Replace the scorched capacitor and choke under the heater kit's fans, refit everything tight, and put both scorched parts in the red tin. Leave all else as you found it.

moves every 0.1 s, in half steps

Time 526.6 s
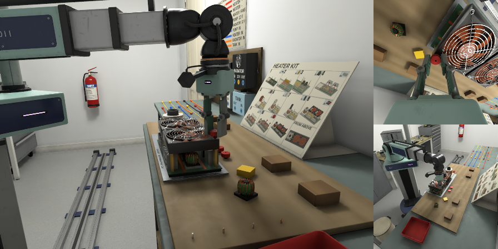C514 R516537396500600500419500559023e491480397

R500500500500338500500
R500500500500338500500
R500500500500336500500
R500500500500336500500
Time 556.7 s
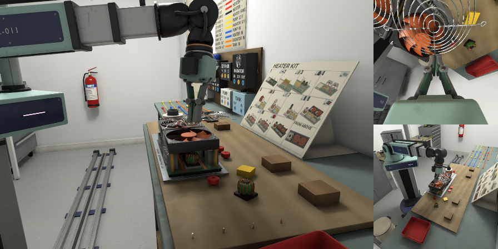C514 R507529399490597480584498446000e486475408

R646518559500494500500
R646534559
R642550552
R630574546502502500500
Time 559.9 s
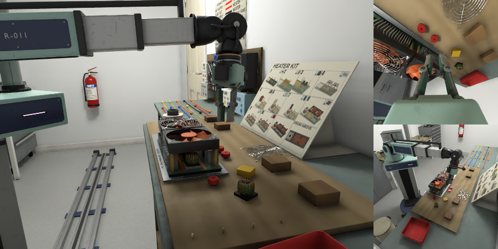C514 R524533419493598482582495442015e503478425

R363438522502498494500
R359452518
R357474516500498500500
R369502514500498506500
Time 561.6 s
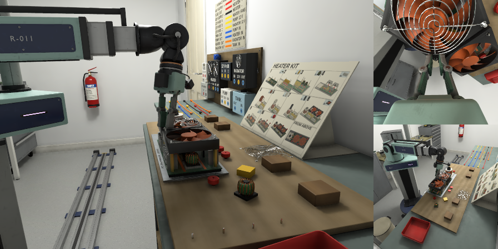C514 R486538424486597480583500444014e469483429

hold
hold
hold
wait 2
R500488500
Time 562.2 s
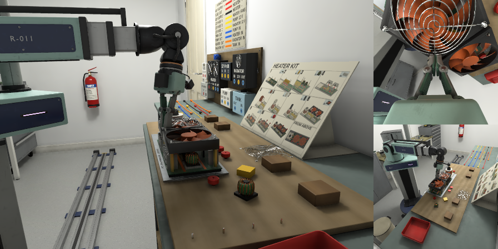C514 R486538424486597480583500444000e469483429

R500474500
R500460500500500498500
R506456502
R523462513502500494500
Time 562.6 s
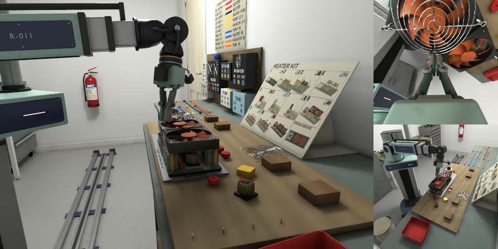C514 R486533424487597480583500444000e469479429

R549472528502500492500
R582484546502498490500
R610494557502498490500
R627506564504498490500
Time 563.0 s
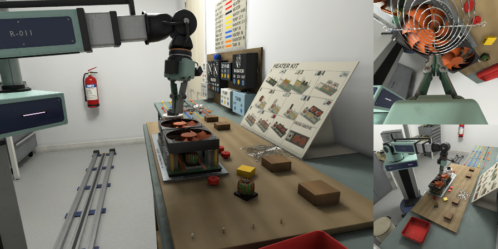C514 R496530430492598481583496444000e477476434

R633516564504500490500
R632536558502500494500
R626558552500502498500
R608584543498502506500
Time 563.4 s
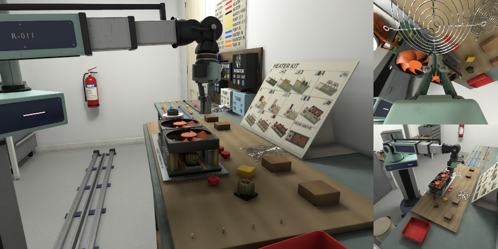C514 R517535440495598483583495444000e497479442

R590604536498500510500
R563608525497500512500
R541604516497500512500
R522586509
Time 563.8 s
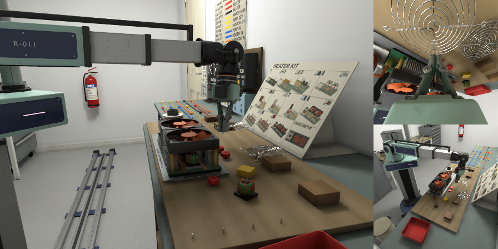C514 R529549444489598481583498444000e512494448

R510568504
R502542502500500502500
R500524500
hold
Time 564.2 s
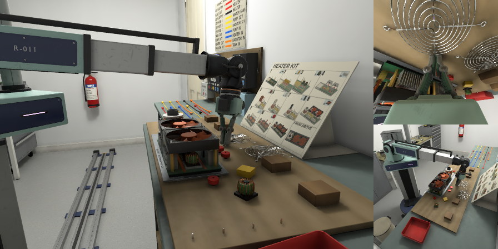C514 R531560445487597480583500444000e515502449

hold
hold
R500500500500500500510
R500500500500500500509
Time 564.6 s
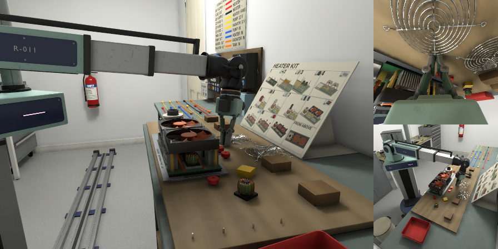C514 R531560445486597480583500444012e515502449

hold
hold
R500494500
R500478500500500498500
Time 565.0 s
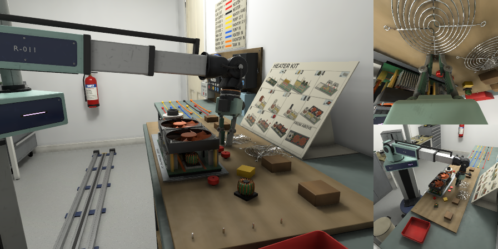C514 R531560445486597480583500444015e515502449

R492450504500500494500
R477416511501498488500
R457392518501496482506
R435380523501494480500
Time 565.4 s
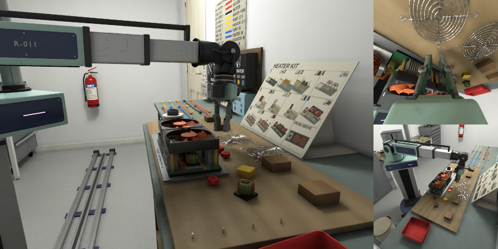C514 R527547447493598481583495445021e509492450

R415382524499494478508
R397390523497496476500
R383406521491498474506
R369426516485500471500
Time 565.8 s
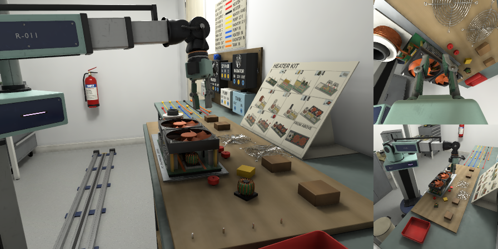C514 R510529451507597478583482447031e487477452

R361454516475502469500
R355486516465504466500
R361520520454504460500
R369552522444504449500
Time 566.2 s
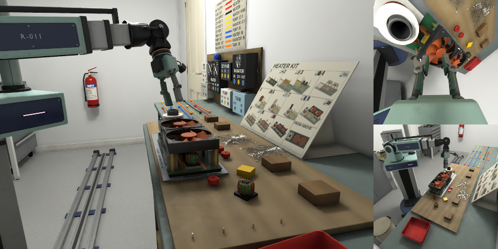C514 R488528453525588459576456452031e457477460

R391568525439502441500
R417570524441496433500
R441566525445490431500
R459560522451484426500
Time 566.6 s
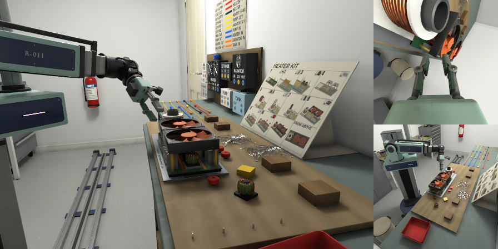C514 R474539457553556436553419474031e431499474

R475552521457478422500
R487542515464474418500
R498528510473472423500
R508516502481472433500
